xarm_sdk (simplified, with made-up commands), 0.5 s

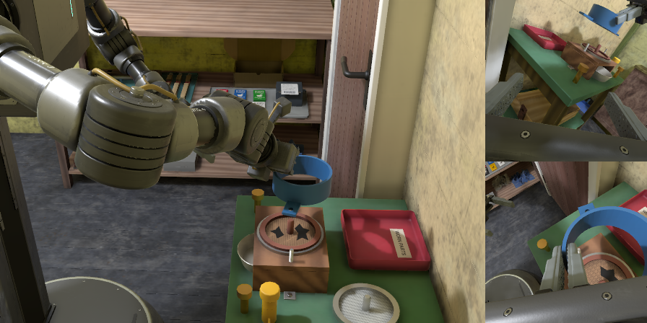R 553 -110 188, 27 67 -69, 92 -38 0, 7. L 444 145 61, 67 -74 -9, -71 -67 22, 110. Camera 525 -1077 793, -3 85 -52, 100 4 0
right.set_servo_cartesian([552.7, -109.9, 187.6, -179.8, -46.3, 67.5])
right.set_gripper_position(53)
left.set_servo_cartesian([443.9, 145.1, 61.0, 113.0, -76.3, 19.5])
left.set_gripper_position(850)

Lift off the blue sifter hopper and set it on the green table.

right.set_servo_cartesian([596.8, -14.2, 162.2, -180.1, -46.5, 44.5])
right.set_gripper_position(0)
left.set_servo_cartesian([443.8, 145.4, 61.0, 112.9, -76.3, 19.6])
